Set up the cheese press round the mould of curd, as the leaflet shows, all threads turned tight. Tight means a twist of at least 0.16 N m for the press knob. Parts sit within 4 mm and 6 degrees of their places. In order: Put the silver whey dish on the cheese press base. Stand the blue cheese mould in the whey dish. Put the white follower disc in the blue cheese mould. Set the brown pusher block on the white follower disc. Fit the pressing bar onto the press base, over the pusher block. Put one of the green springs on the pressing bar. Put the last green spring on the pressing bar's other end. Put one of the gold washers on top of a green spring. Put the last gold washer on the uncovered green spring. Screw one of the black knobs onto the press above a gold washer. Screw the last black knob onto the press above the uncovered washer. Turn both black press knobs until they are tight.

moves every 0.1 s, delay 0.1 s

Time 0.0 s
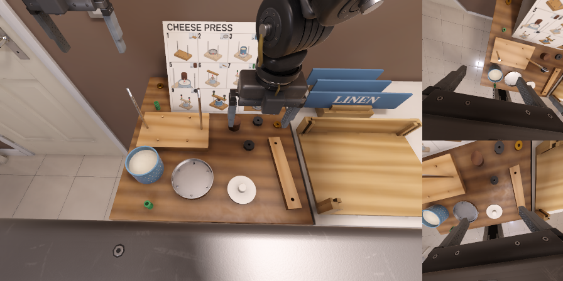C559 R526586314500600500600500498110e586502317 L438559343500600500600500498110e395485297

hold
R500497500 L500497500
R500491500e500491500 L500491500e500491500
R500482500e500482500 L500482500e500482500
R500474499e500475500 L500474499e500475500
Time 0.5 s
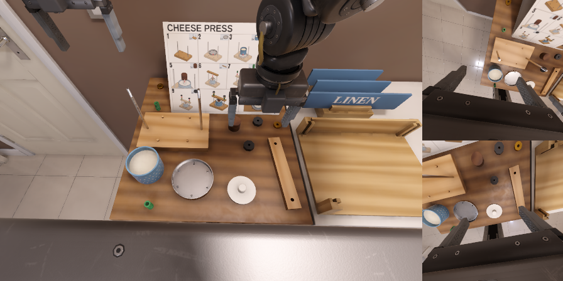C559 R526585314500600500600500498110e586503316 L438559343500600500600500498110e395486297

R500470499e501472498 L500470499e501473498
R500472499e501474498 L500471499e501474499
R500475500e500476499 L500475500e501476499
R500478500e500478501 L500478500e500478501
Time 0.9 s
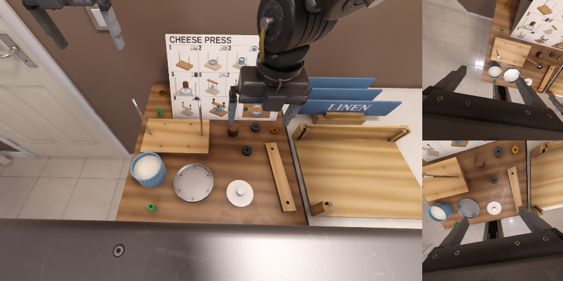C559 R526584314500600500600500498110e587501316 L438557343500600500600500498110e395484297

R500481501e499479502 L500481501e499479501
R500487500e499484503 L500487500e498483503
hold
hold
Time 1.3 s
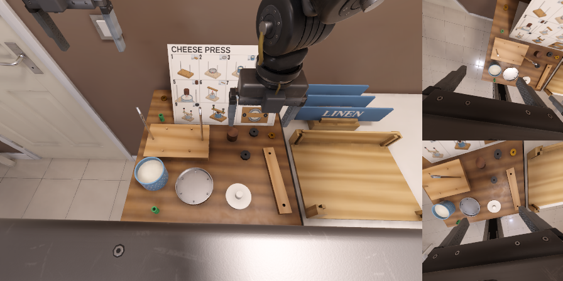C559 R526586314500600500600500498110e586502317 L438559343500600500600500498110e395485297

hold
hold
hold
B499500501
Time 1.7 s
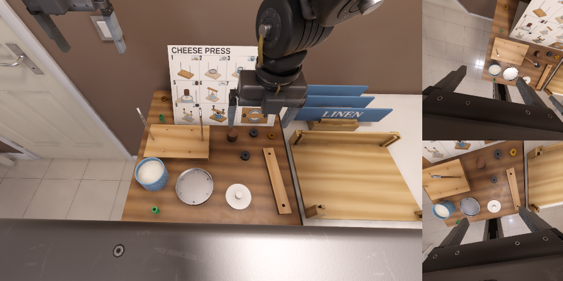C559 R526586314500600500600500498110e586502317 L438559343500600500600500498110e395485297

B492500510
B479500525
L498499497 B468499539
B468499540
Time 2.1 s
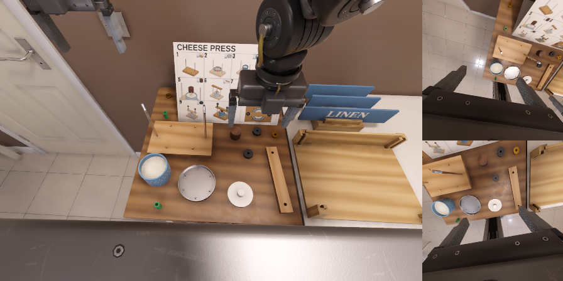C559 R526587313500600499600500498110e587502315 L438560342500600499600500498110e395485298

B479499527
B492500514
L506503510 B500500516
B502500525
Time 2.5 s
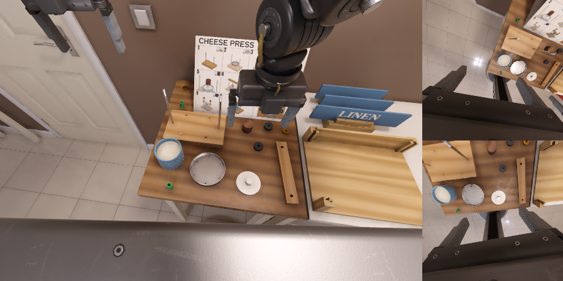C558 R527585315500600501600500498110e588502319 L438559343500600501600500498110e396485301

B501500527
B500500516
hold
hold
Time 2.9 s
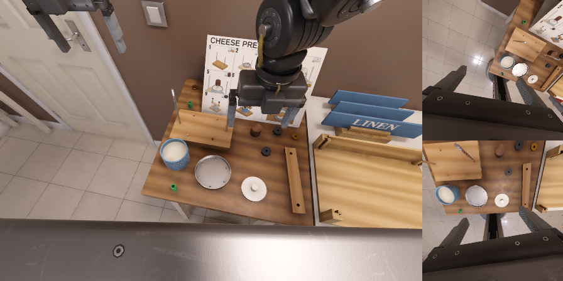C559 R527586314500600500600500498110e587502317 L438559343500600500600500498110e396485297

hold
hold
hold
hold
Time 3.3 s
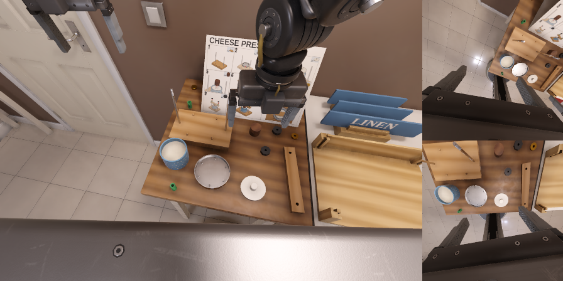C559 R526586314500600500600500498110e585502316 L438559343500600500600500498110e394485297

hold
hold
hold
hold
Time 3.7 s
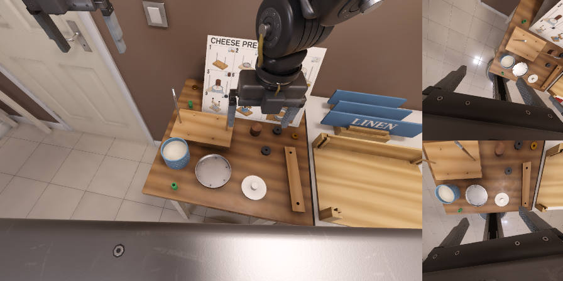C559 R526586314500600500600500498110e587502317 L438559343500600500600500498110e395485298

hold
R498507499500501500460e497499500
R496516498500501500460e492499501
R495529497500502500460e488508508
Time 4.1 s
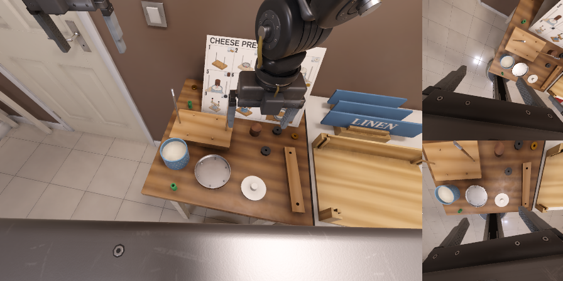C559 R526588314500600500600500497102e586502317 L438559343500600500600500498110e395485297

R495538498500503500460
R493549498500504500460
R492558498500505500460
R490562497500505500468
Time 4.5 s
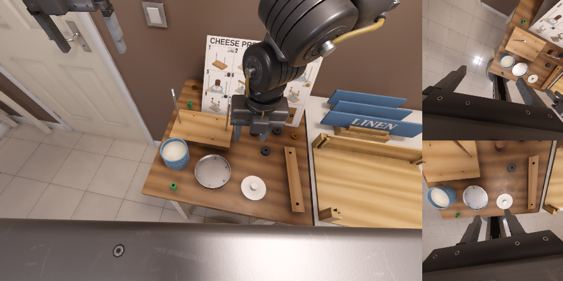C559 R523607313500600500600500492037e578514324 L438559343500600500600500498110e395485297

R490562497500506500500
R490563496501505500500e478552516
R491562496501505501500e479552511
R492555497501504501500
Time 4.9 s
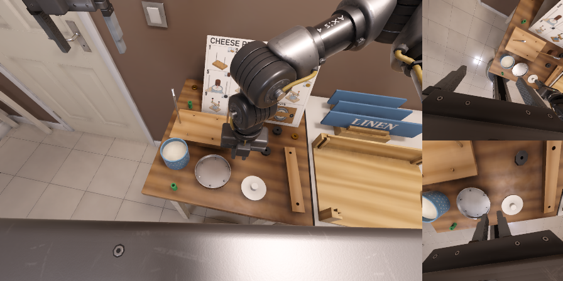C559 R519630312500600500599500485020e570533331 L438559343500600500600500498110e395485297

R494546498500504500500
R495534498500503500500
R496525498
R497514499501501501500
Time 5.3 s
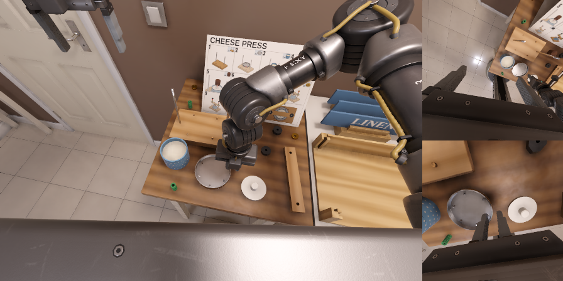C559 R518644311500600499598500481020e566545332 L438559343500600500600500498110e395485297

hold
hold
hold
hold
hold
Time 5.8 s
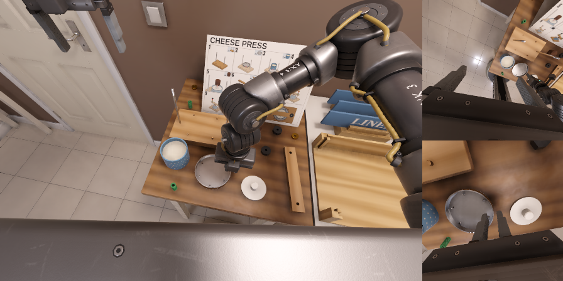C559 R517647311500600500598500481020e566548332 L438559343500600500600500498110e395485297

hold
R500505500
R501510500
R501516500499501499500
R500518500
R500520500
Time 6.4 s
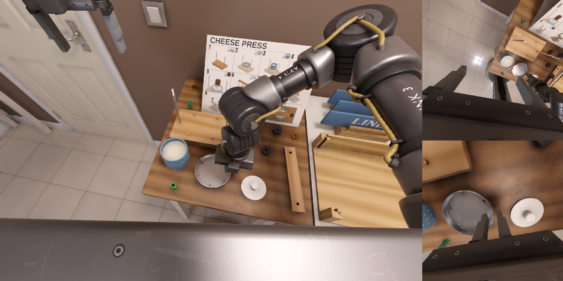C559 R517650311500600500598500480020e566551332 L438559343500600500600500498110e395485297

R500520499
R500516500
R500511500
hold
